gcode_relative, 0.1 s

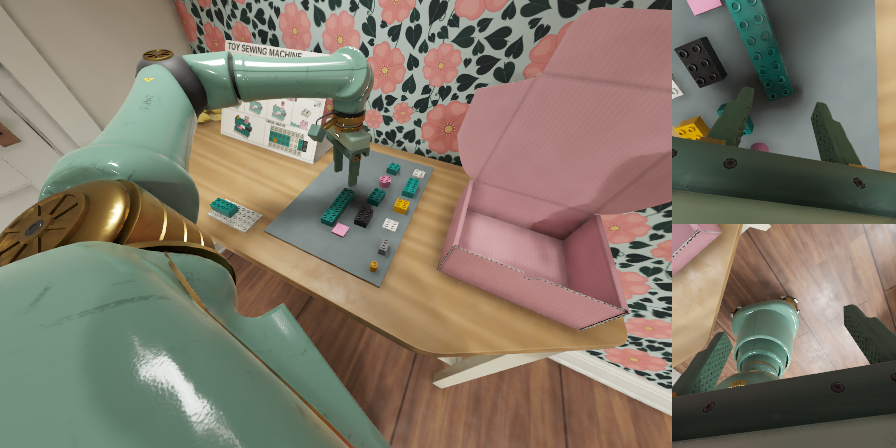R 457 -227 229, 0 0 -100, 0 -100 0, 110. L 482 392 84, -2 0 -100, 20 98 0, 58. Base. Head 49 49. Camera 159 59 424, 43 50 -75, 75 -66 0

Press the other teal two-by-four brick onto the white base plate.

T2 G91 G1 X19.5 Y-11.9 Z0.6 A0.2 B0.1 C4.0 S57.8
